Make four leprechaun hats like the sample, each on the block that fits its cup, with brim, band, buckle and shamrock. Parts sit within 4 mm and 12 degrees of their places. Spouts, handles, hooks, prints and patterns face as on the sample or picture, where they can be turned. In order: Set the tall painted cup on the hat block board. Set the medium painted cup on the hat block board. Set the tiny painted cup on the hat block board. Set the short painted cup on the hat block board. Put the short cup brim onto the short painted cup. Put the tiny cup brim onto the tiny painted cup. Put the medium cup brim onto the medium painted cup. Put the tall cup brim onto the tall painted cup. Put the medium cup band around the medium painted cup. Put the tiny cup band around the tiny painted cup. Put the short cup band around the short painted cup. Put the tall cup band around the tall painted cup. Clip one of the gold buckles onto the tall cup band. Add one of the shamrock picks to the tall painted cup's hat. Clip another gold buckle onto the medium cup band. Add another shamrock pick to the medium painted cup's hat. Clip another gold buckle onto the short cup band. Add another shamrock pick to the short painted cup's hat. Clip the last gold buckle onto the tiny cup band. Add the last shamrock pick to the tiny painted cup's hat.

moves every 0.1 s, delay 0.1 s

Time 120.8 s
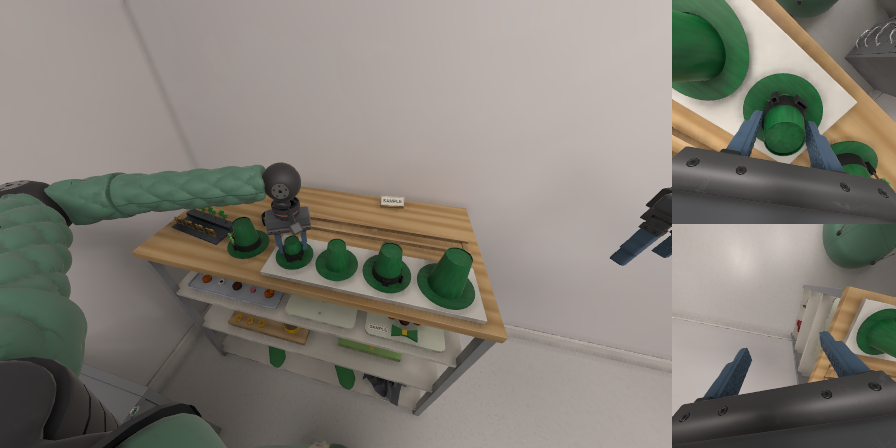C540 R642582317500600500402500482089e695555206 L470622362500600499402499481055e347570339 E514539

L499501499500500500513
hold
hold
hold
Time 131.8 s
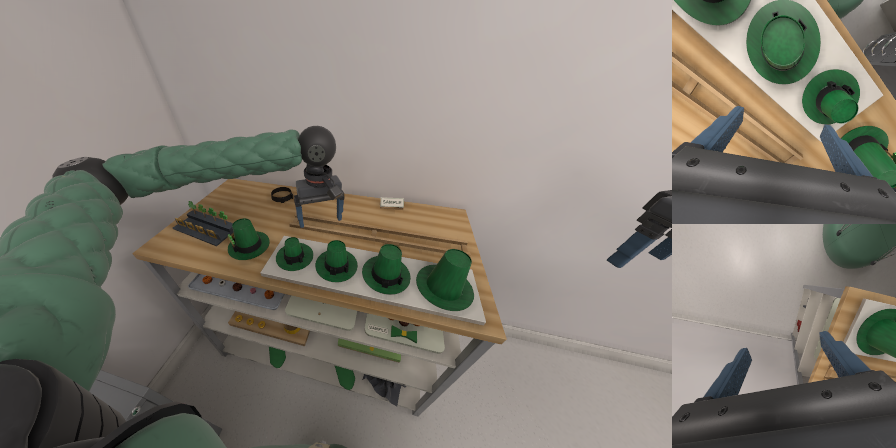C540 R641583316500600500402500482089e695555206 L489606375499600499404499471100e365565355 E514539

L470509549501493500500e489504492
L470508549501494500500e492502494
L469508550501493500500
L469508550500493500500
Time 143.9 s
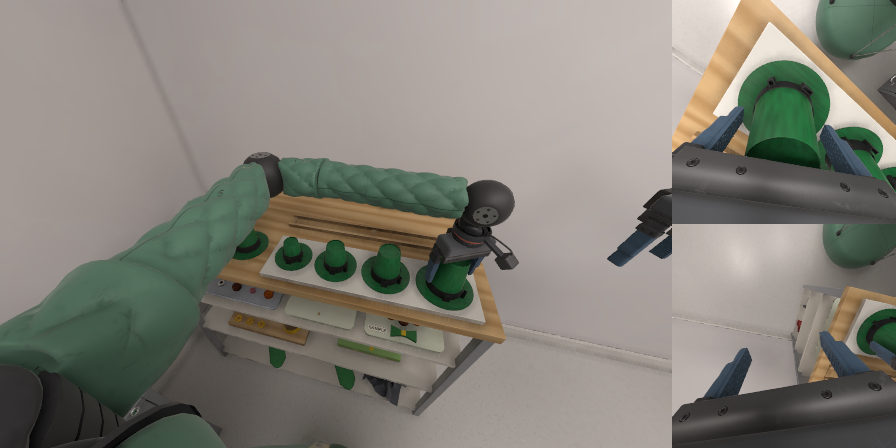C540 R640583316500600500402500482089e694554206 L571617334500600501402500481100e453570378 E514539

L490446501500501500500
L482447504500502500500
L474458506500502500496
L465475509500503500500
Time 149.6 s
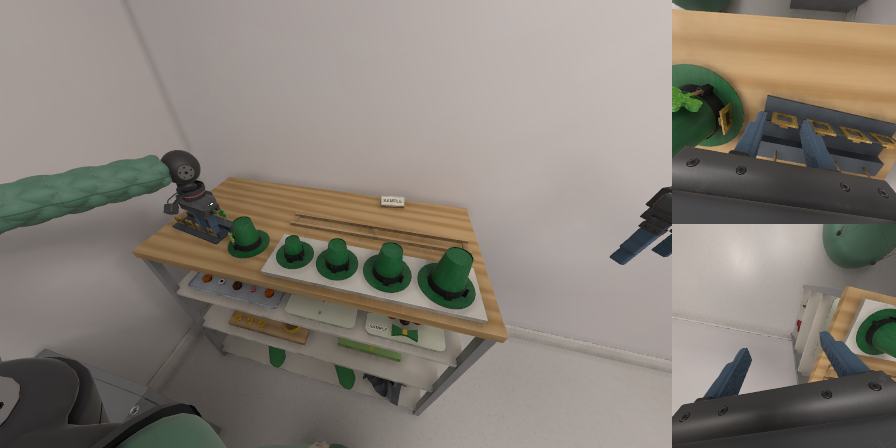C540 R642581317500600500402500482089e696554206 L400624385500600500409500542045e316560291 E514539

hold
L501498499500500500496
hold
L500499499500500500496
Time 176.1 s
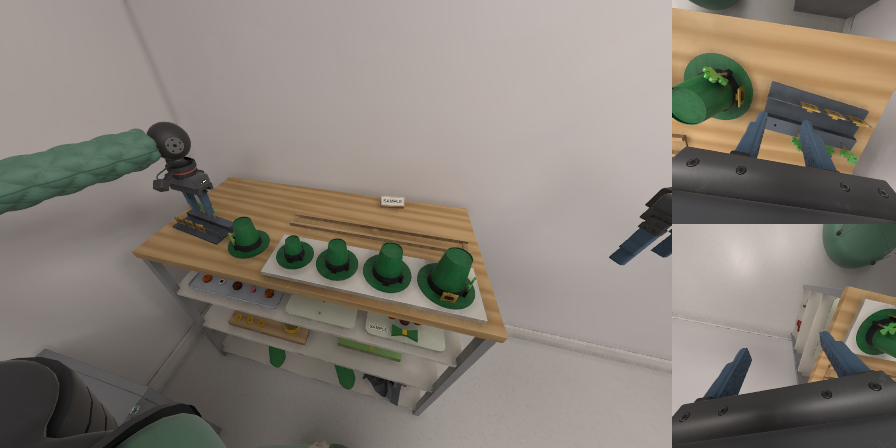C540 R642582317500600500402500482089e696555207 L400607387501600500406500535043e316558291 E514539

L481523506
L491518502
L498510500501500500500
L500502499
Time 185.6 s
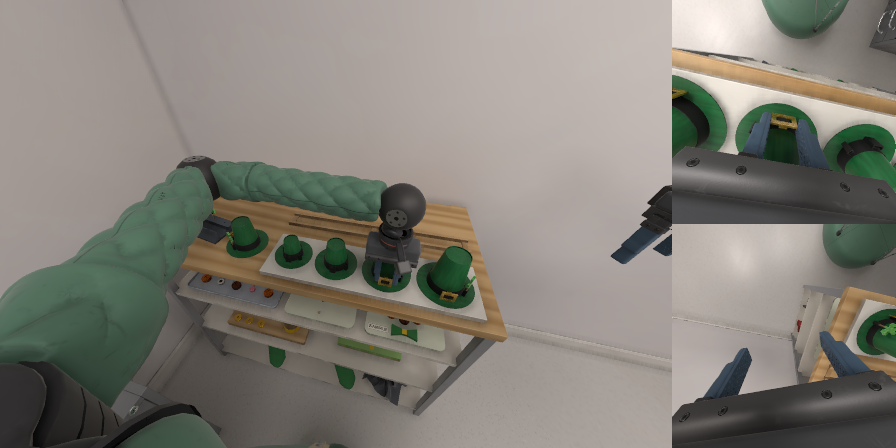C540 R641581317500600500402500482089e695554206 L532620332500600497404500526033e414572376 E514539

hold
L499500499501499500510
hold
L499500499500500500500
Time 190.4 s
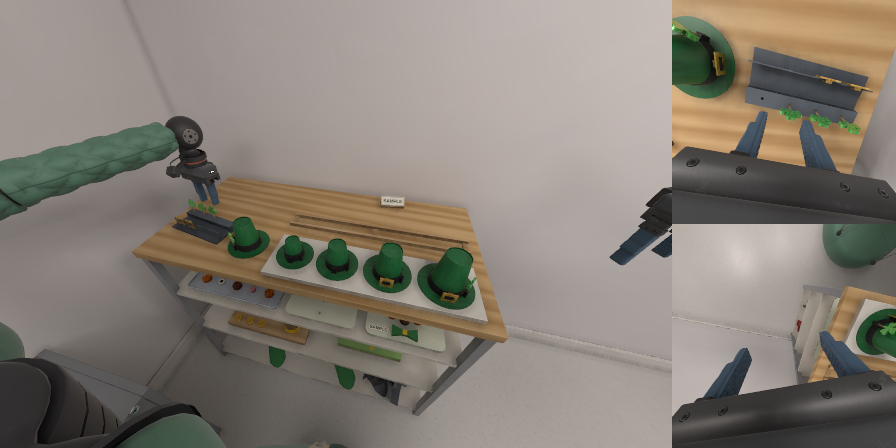C540 R642582317500600500402500482089e696555206 L397609404499600495409501541043e322560305 E514539

hold
hold
hold
hold
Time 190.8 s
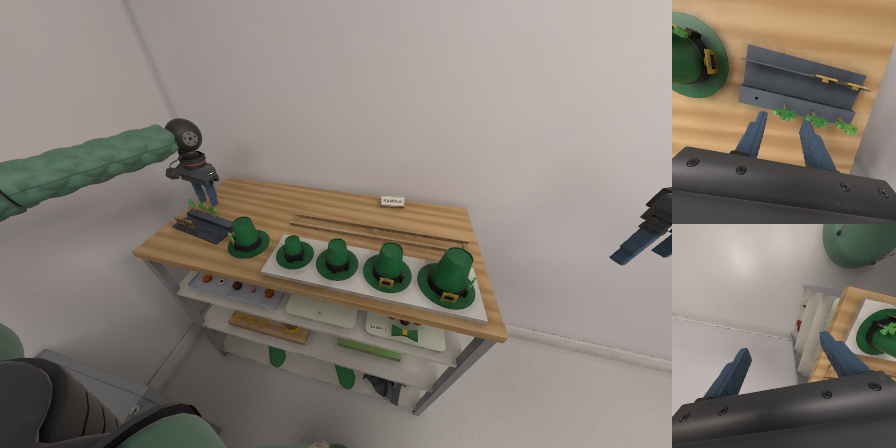C540 R642582317500600500402500482089e696555206 L395610405498600495409500541043e322560305 E514539

hold
L502499499
hold
L501499499500501500500
hold
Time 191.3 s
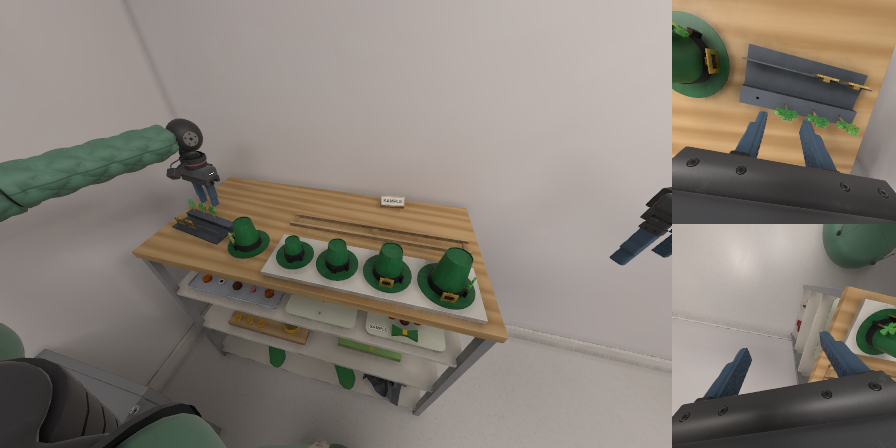C540 R642582317500600500402500482089e696555206 L396610405498600495409500541043e322560305 E514539

hold
L499503499499500500500
L498509499
L498515499499500499500
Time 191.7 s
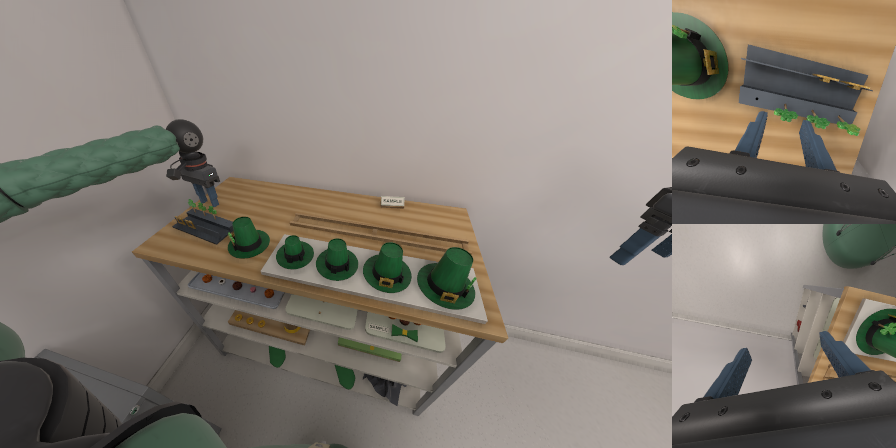C540 R642582317500600500402500482089e696555206 L396611405498600495409501542043e322561305 E514539

L499518498
L500514498
L500509498
hold
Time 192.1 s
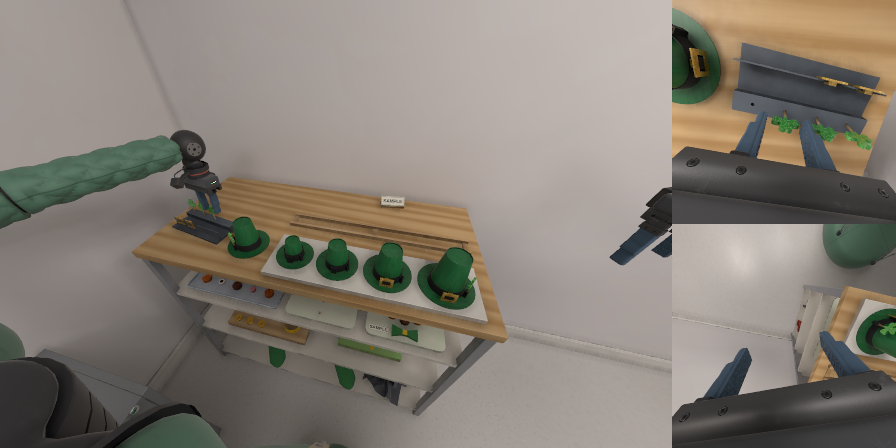C540 R642582317500600500402500482089e696555206 L395618404499600494409502542043e322562305 E514539

L500500499
hold
L500498499500500500496
hold
hold
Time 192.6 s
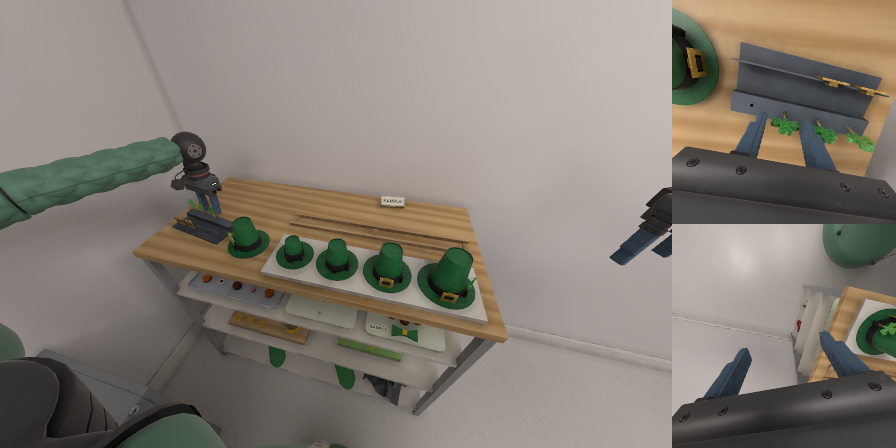C540 R642582317500600500402500482089e696555206 L395619404499600494409502542043e322562305 E514539

L500499499500500500496
hold
L500499499500500500496
hold
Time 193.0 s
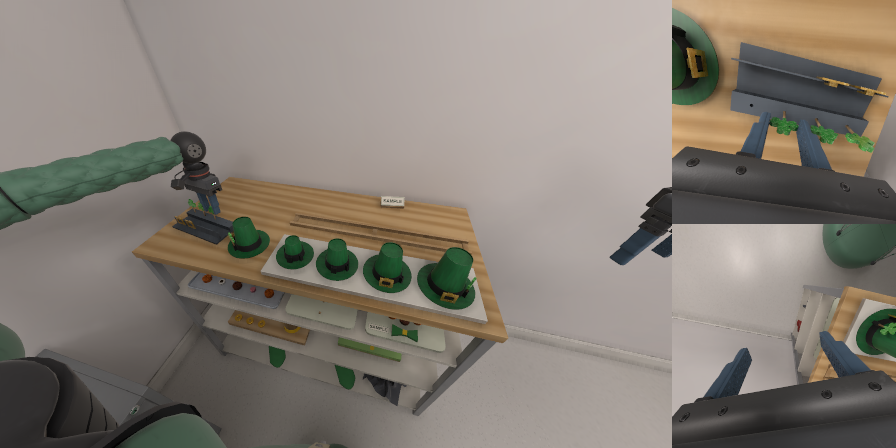C540 R642582317500600500402500482089e696555206 L395619404499600494409502542036e322562305 E514539

L501499499500500500496
hold
hold
L500493499
L500485499
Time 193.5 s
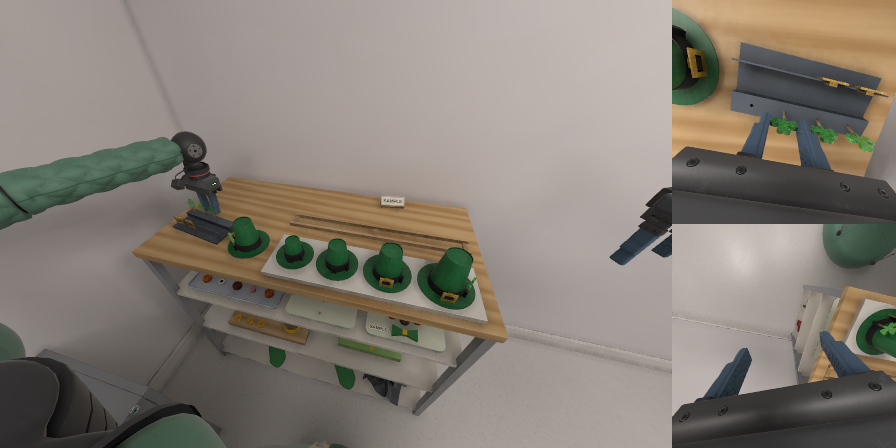C540 R642582317500600500402500482089e696555206 L395619404499600494409502542035e322562305 E514539

L502474498
L505466497
L510463494500498501500
L517463491500496501500
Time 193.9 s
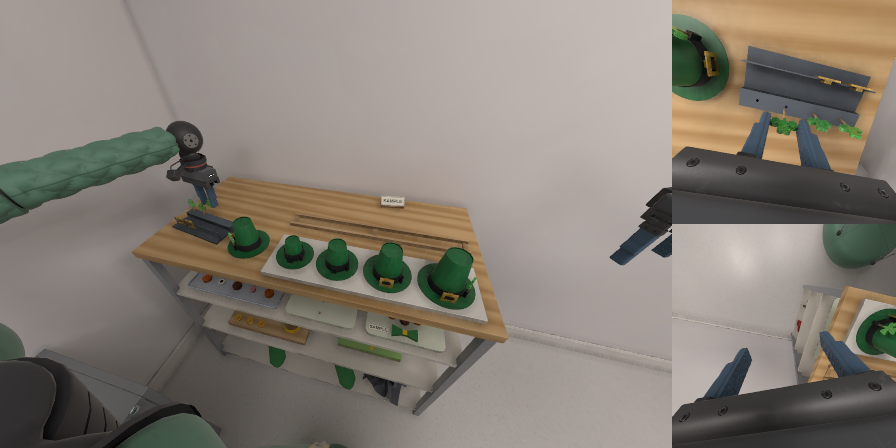C540 R642581317500600500402500482089e696555206 L396610404499600494409502542035e322561305 E514539

L528464487501494500500
L536467483501492499500e508495516
L542473480500490500500e509494519
L547477477500489500500
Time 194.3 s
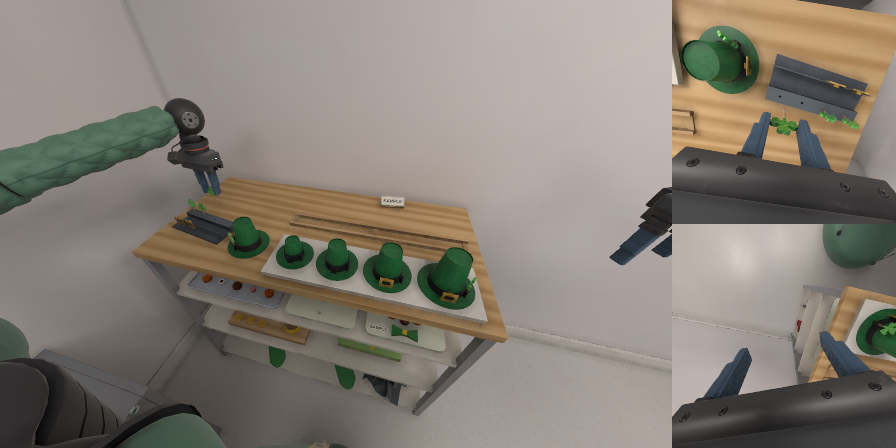C540 R642582317500600500402500482089e696555206 L406596399499600495406501534035e324559308 E514539

L550482476500489500500
L551485476500489499500
L552488476501488499500
Re500501505 L551491476501488500500e519498529
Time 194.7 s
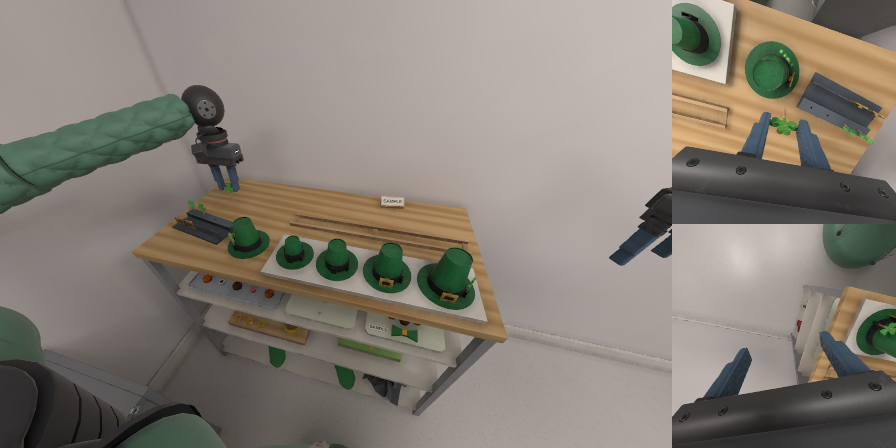C540 R642582317500600500402500482089e696555206 L427589390500600495402501519035e329558317 E514539

L552493475500488500500e522496531
L553495475500488499500
L551496476500488499500
L552496475501488500500
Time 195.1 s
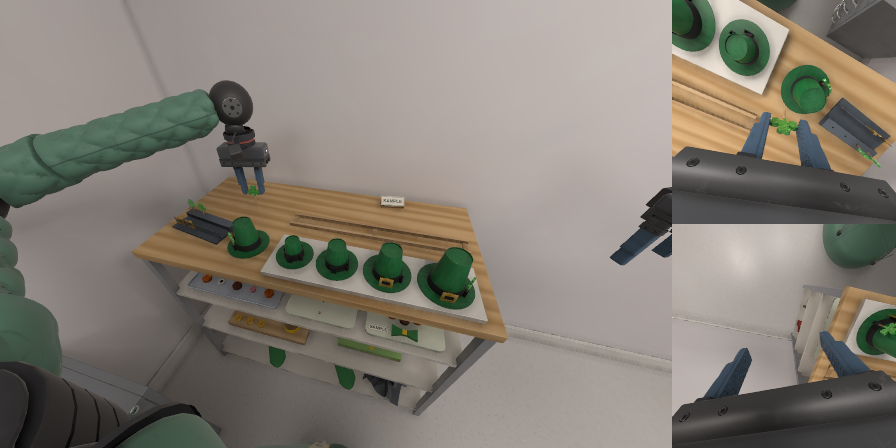C540 R642582317500600500402500482089e696555206 L448586380500600496400500501035e336556328 E514539

L551496476501488500500
Re500500505 L551497476501488500500e535496536
L550497476500488500500e538494536
L552496475500488500500
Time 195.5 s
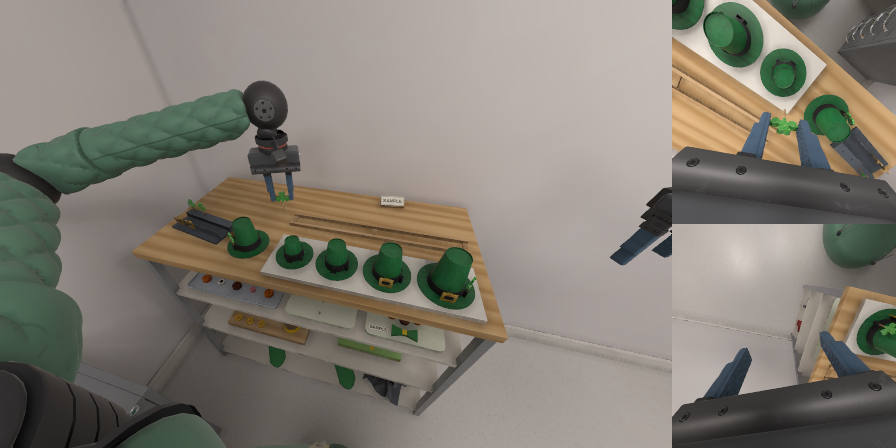C540 R642582317500600500402500482089e695554206 L469585370500600498401500484035e349555342 E514539

L550496476500488499500
L550496476501488499500
L549496476501488500500
L550497475500489500500e555493532
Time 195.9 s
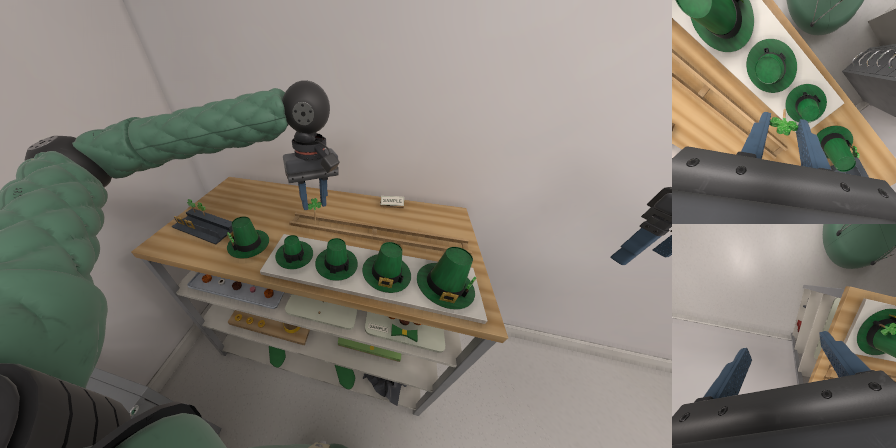C540 R642582316500600500402500482089e695554206 L488583361501600498405500469035e367553356 E514539

Re499501506 L551497475500489500500e555492530
L550496476501488500500e557489526
L550497476501488500500
L550496476500488499500
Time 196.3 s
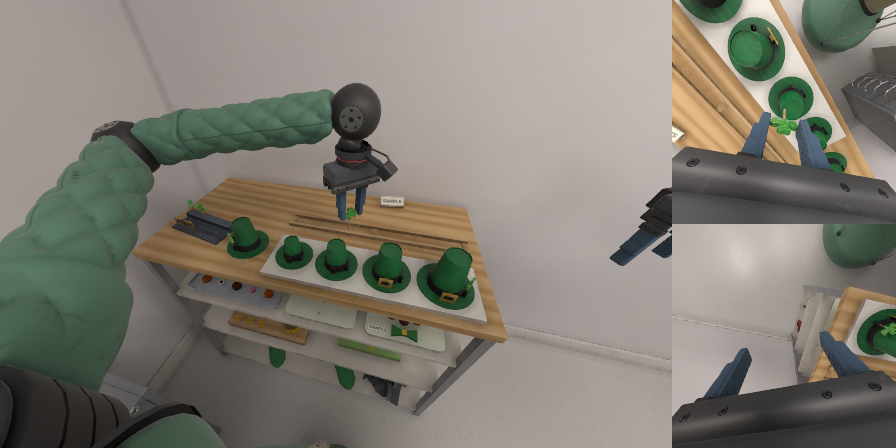C540 R641582316500600500402500482089e695555206 L510583351500600499412499453035e390549369 E514539

L547503477500489499500
L543511479500489500500
L538523481501491500500
L531535484501493500500
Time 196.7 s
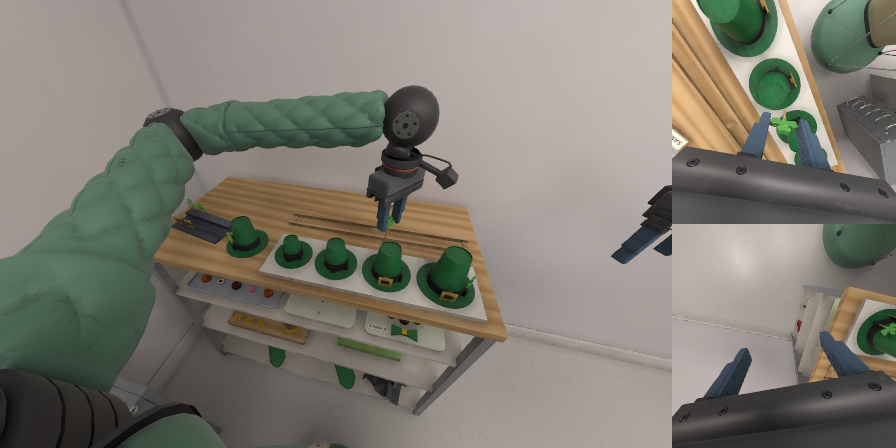C540 R641581316500600500402500482089e695554206 L532584340499600500422499437035e413545376 E514539

L520542489500495499500
L511544494500497499500
L504535497
L500521498
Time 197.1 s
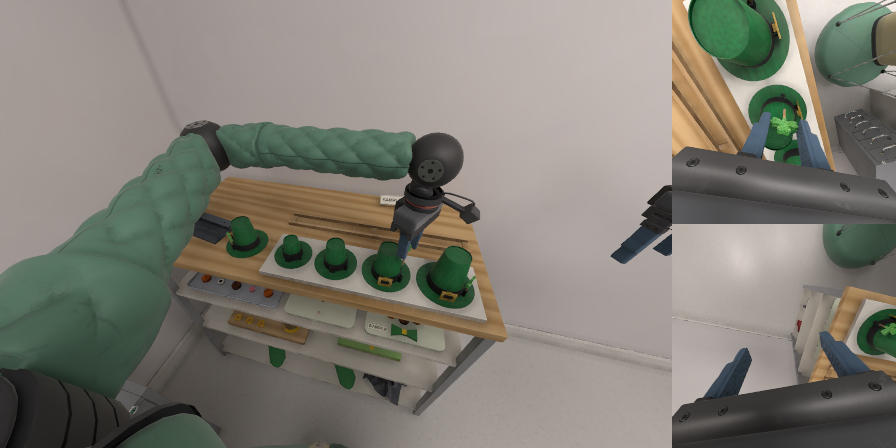C540 R641581316500600500402500482089e694554206 L542600336499600500427499431035e424554378 E514539

L499510499500500500500
L499502499
hold
hold
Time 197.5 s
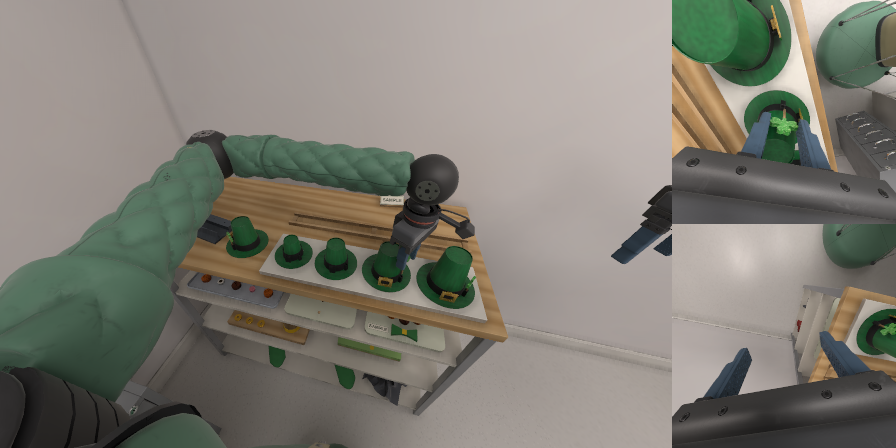C540 R641581316500600500402500482089e694554206 L543607335499600500427500431035e425557378 E514539

hold
hold
L498499499
L497499500
hold
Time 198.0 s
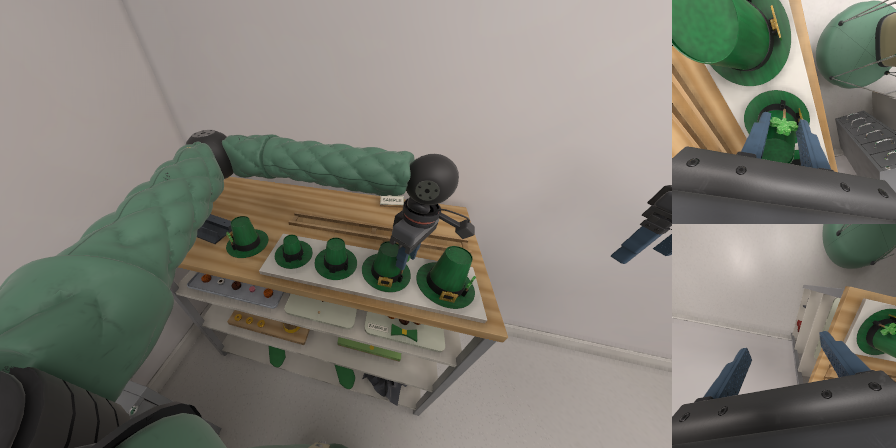C540 R641581316500600500402500482089e694554206 L543606335499600500427500431035e425557378 E514539

hold
hold
L499503499501500498500e500501500
L500507500502501497500
L500510500
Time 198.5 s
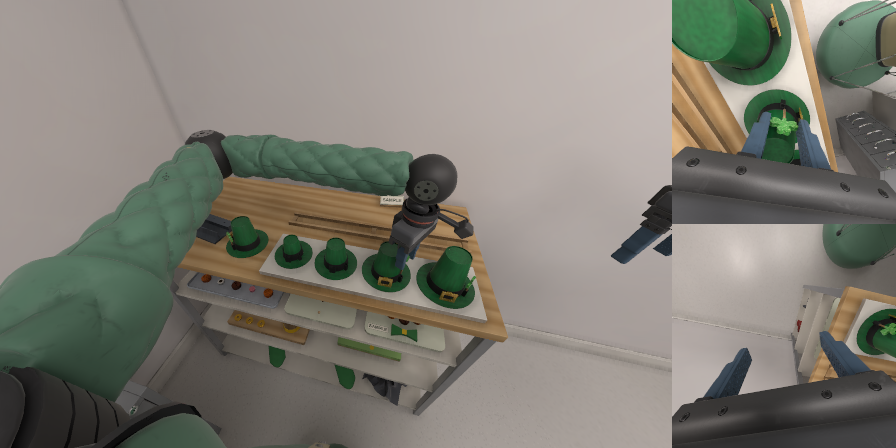C540 R641581316500600500402500482089e694554206 L542607336500600500427500431035e424557378 E514539

L499512500
L499511500
L499509500
L499507500
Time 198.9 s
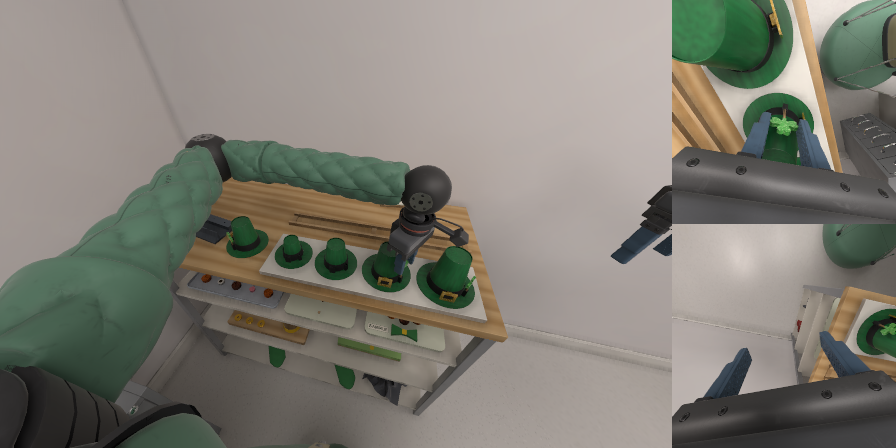C540 R641581316500600500402500482089e694554206 L543611336502600502427502432035e423560378 E514539

L499505500
hold
hold
hold
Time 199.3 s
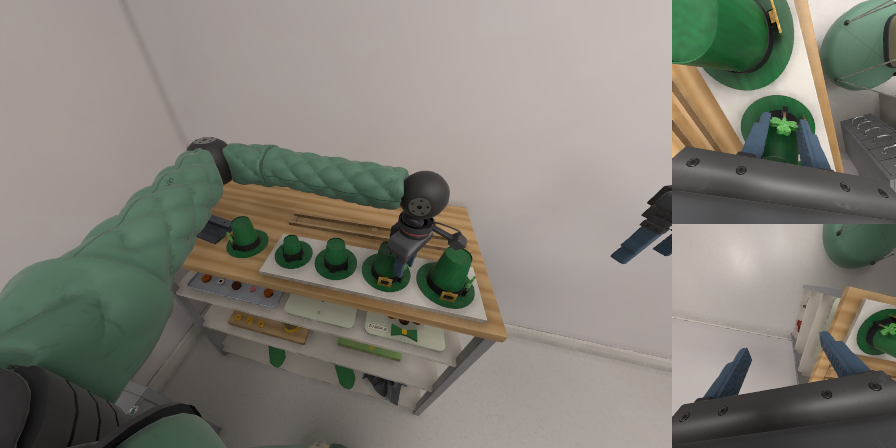C540 R641581316500600500402500482089e694554206 L543614336502600501427502432035e423561378 E514539

L499500499501500500510
L499500499500500500508
L499499499500500500500
hold
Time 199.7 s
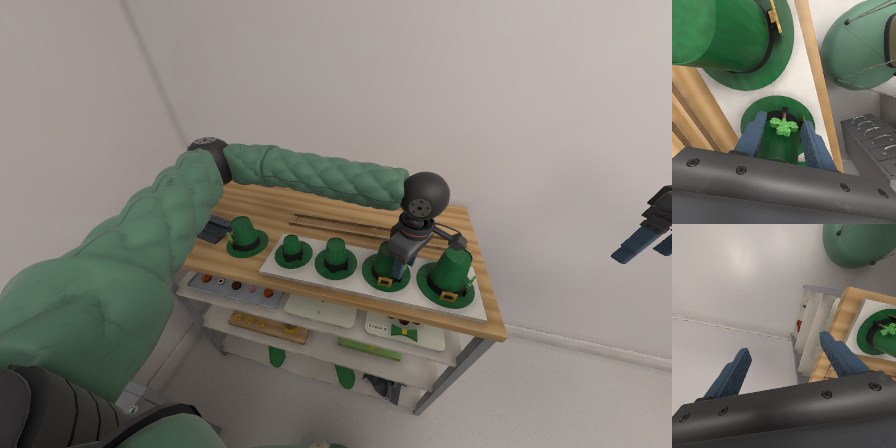C540 R641581316500600500402500482089e694554206 L543615336502600502427502432043e424561378 E514539

hold
hold
L498492499
L498484500
L495473501500501500500
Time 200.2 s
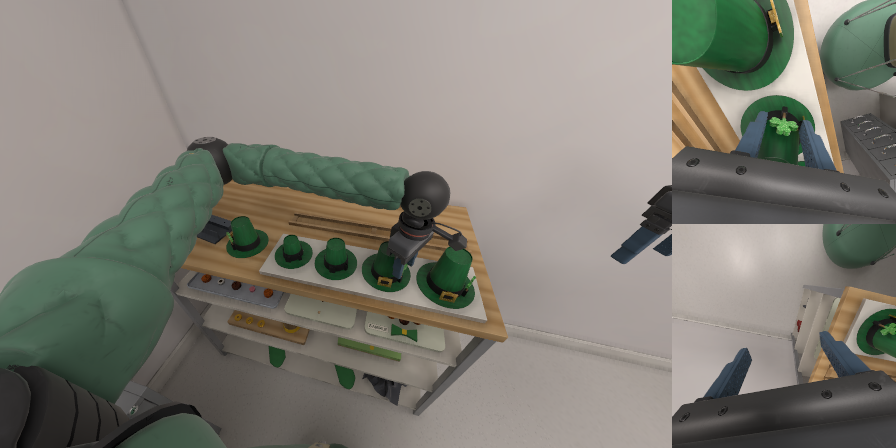C540 R641581316500600500402500482089e694554206 L543614336502600502427502432043e423561378 E514539

L491465502500502500500
L481461505500504499500
L470463509500506500500
L457475513500508500500e456489489
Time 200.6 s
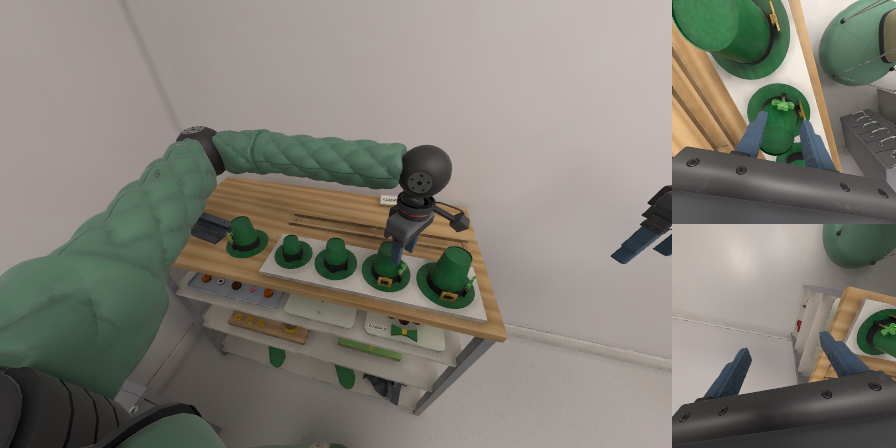C540 R641581316500600500402500482089e694554206 L539601337502600502425503434043e419554377 E514539

L449485516500510500500e445495485
L444495519500511500500
L445501518500511501500
L444505519500511501500
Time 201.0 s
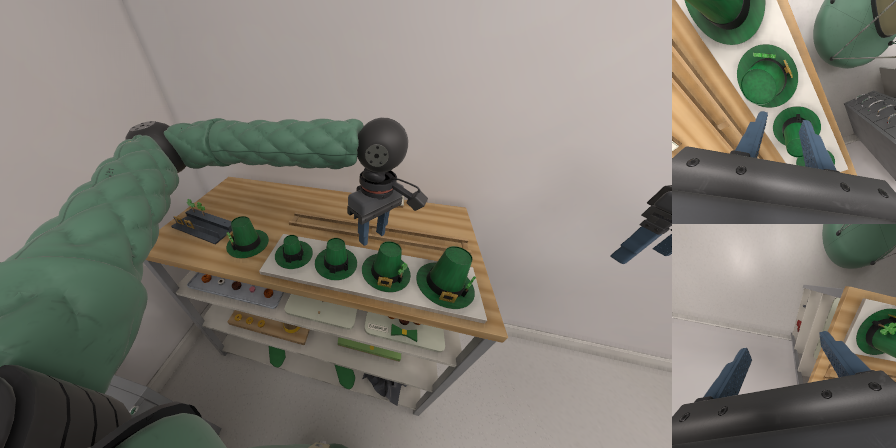C540 R641581316500600500402500482089e695554206 L520594344503600502417503445043e396552371 E514539

L445504518500511501500
L443503519500511501500
L443503519500511501500e444504465
L444503518500511500500
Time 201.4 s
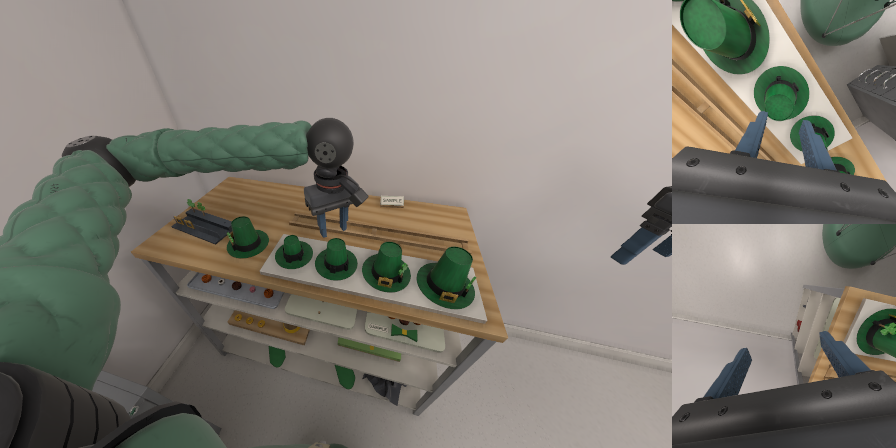C540 R641581316500600500402500482089e695554206 L497596352502600501409502459043e371555359 E514539

L444503518500511500500
L443504519500511501500
L443504520500511501500
L444503519500512501500e462501460
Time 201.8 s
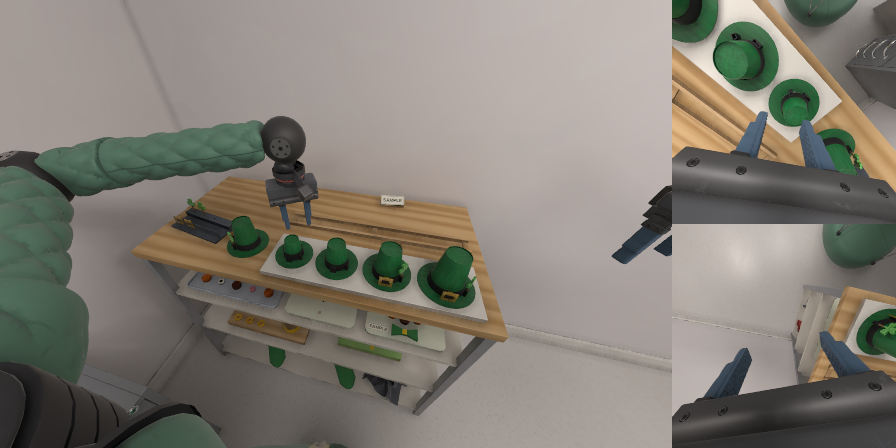C540 R642581317500600500402500482089e695554206 L474598361502600501403502474043e349557342 E514539

L443503519500512501500e465500458
L445504518500511500500e469501460
L444505519500511500500e472502461
L443503519501511501500
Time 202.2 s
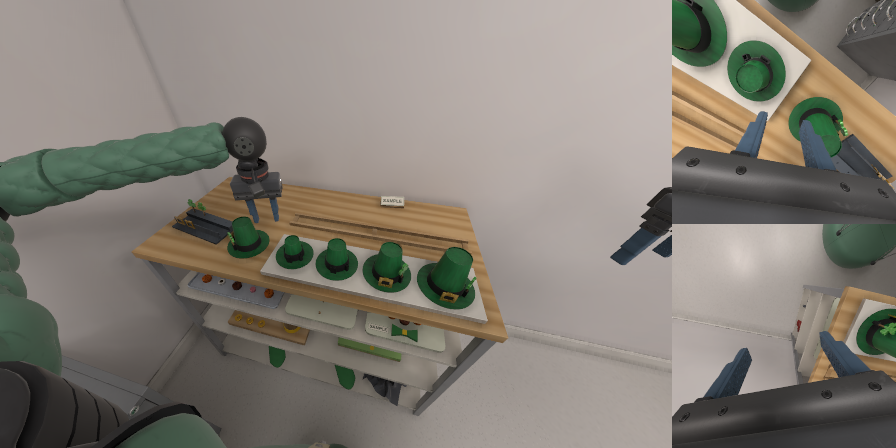C540 R642581317500600500402500482089e695554206 L451600369502600500400502491043e333558324 E514539

L443503519501511501500
L444503518500511501500
L445503519500511501500
L444504519500512501500
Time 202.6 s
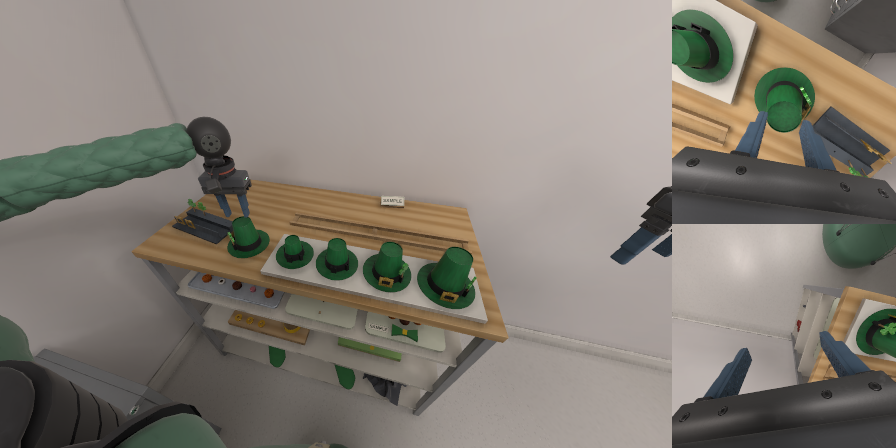C540 R642581317500600500402500482089e696554206 L428602377501600500400501507043e323558307 E514539

L446504518500511500500
L446504518501511500500
L445506519501511501500
L445509519501511501500
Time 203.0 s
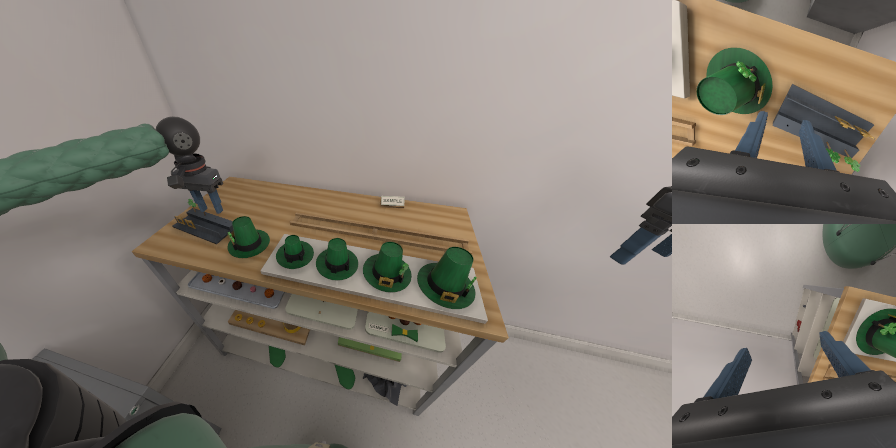C540 R642581317500600500402500482089e696554206 L405604386501600499403501523043e317558295 E514539

L448514517500511501500
L452520516500510501500
L460525513501508501500
L477523508501505500500
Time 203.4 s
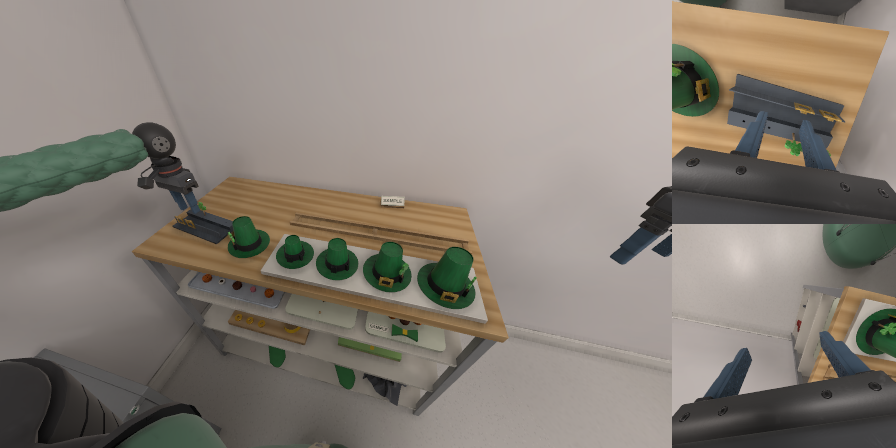C540 R642581317500600500402500482089e696554207 L383610394501600499407501538043e315558287 E514539

L490518503
L498509500
hold
hold
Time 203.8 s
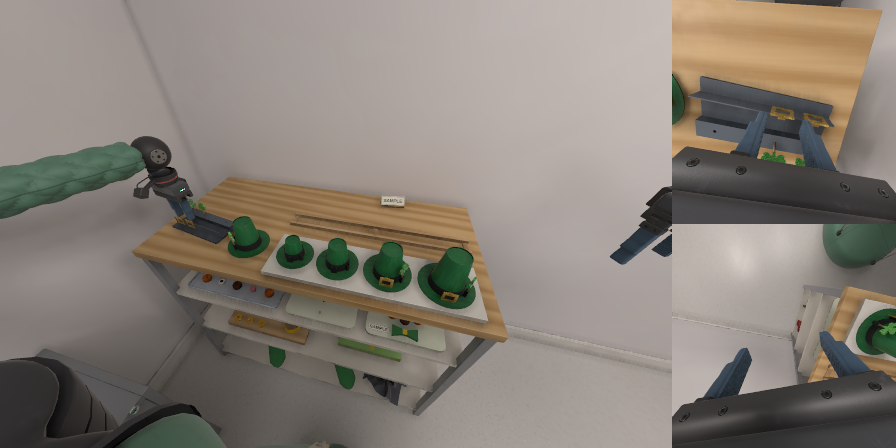C540 R642581317500600500402500482089e696554206 L377619396501600500409501542043e314558286 E514539

hold
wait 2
L502498499
L503498499
hold
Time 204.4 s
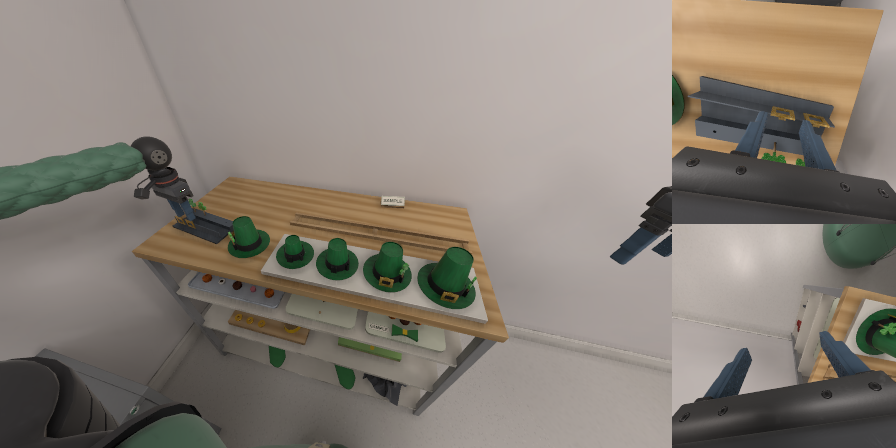C540 R642581317500600500402500482089e696554206 L377619396501600500409501542043e314558286 E514539

hold
hold
L500504498500500501500
L500510497
L501512497
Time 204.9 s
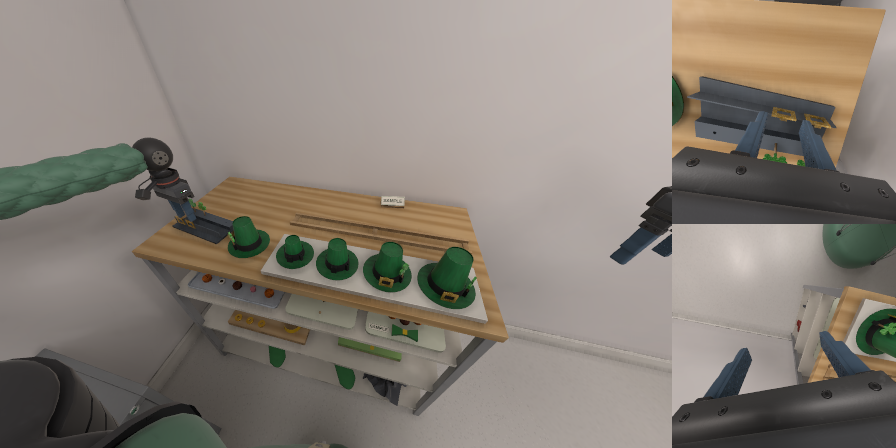C540 R642581317500600500402500482089e696554206 L377619396500600500409500542043e314558286 E514539

L501509498
hold
L500500499
hold
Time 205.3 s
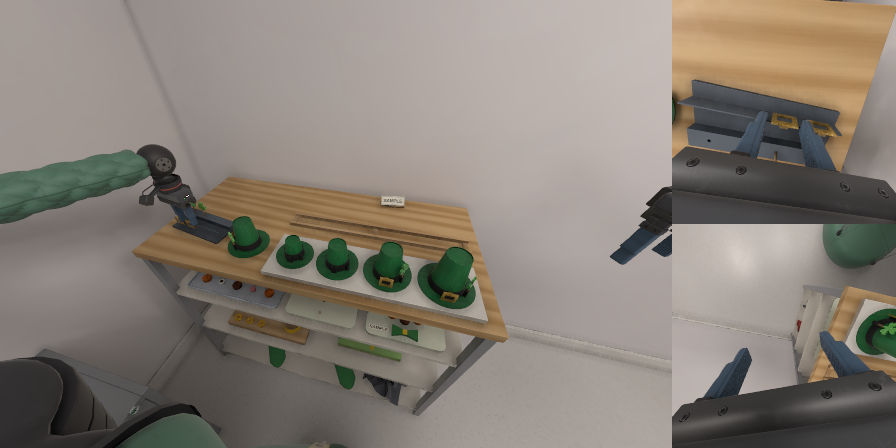C540 R642581317500600500402500482089e696554206 L377624396500600500409500542043e314558286 E514539

L500498499500500500496
hold
hold
L501498499500500500496
hold
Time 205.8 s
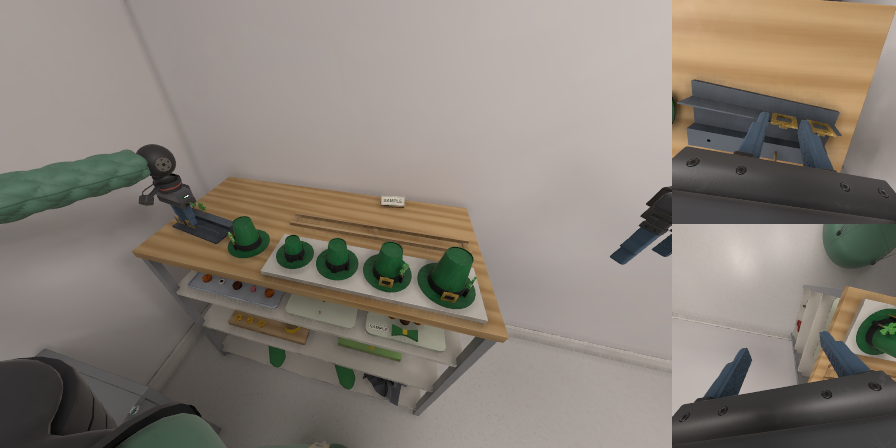C540 R642581317500600500402500482089e696554206 L377624396500600500409500542035e314558286 E514539

L500499499500500500496
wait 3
L500499499500500500496
hold
hold
L500492499
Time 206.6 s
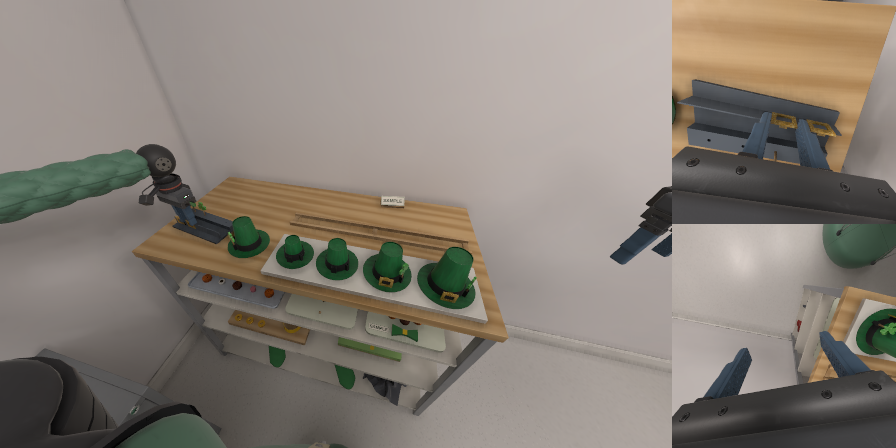C540 R642581317500600500402500482089e696554207 L377624396500600500409500542033e314558286 E514539

L501484499
L502472498
L504462498
L511454494
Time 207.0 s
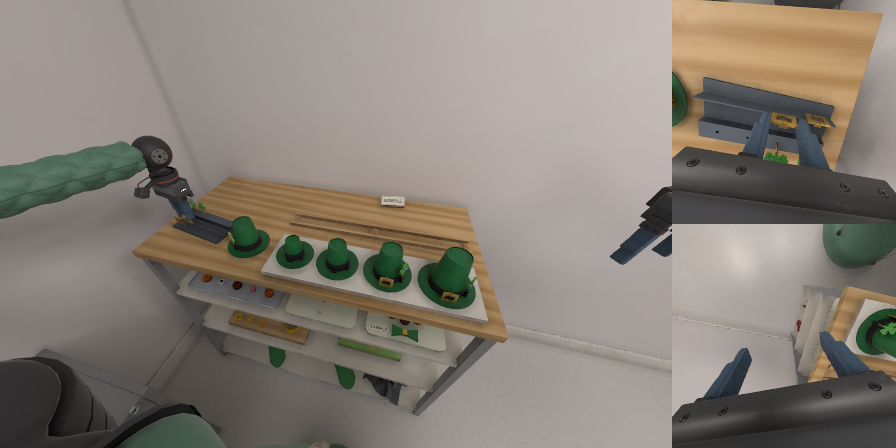C540 R642581317500600500402500482089e696554206 L378616395500600500409500542033e315558286 E514539

L520453490500499500500
L532461485
L543471481500498500500
L551483478499498500500
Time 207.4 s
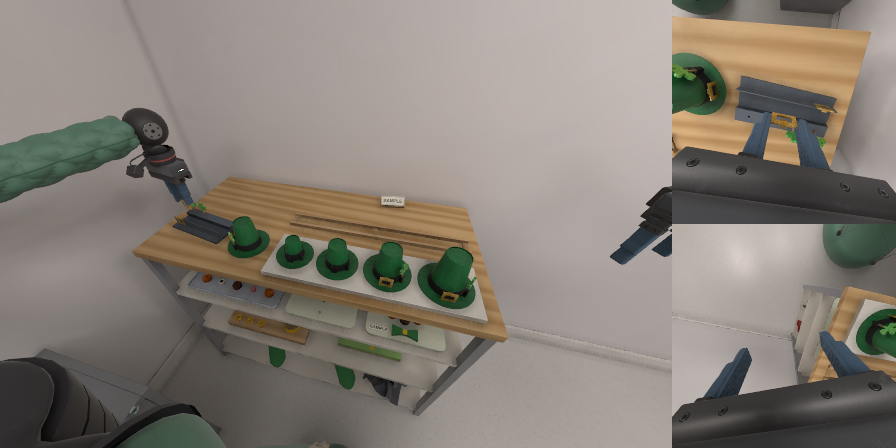C540 R642581317500600500402500482089e696554207 L388599391500600500409500541033e315557288 E514539

Re499500504 L553492477499498500500e509499523
Re499500504 L554497476499498500500e510498525
L554498476500498500500e511500527
Re499501504 L554499476500498500500e513502531
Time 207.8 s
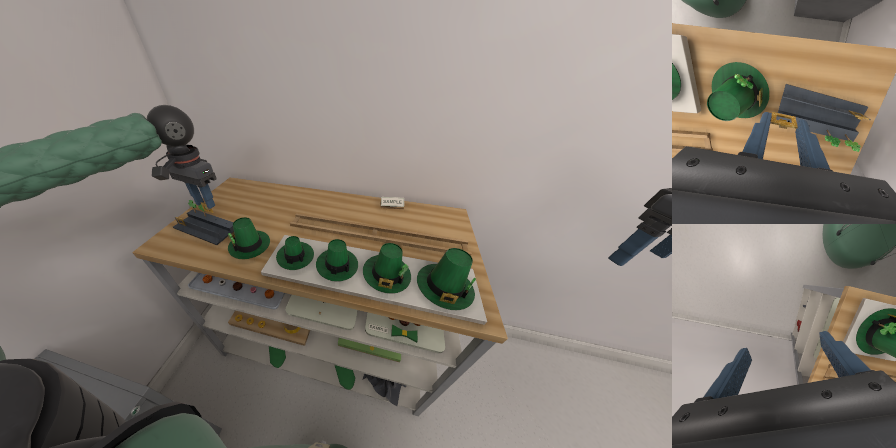C540 R642582317500600500402500482089e696555206 L407597383499600499408499538033e318557295 E514539

L553499476499498500500e517502533
L554498476499498499500e519502537
L554499476499498499500e521502539
L554498476500498500500e524501542
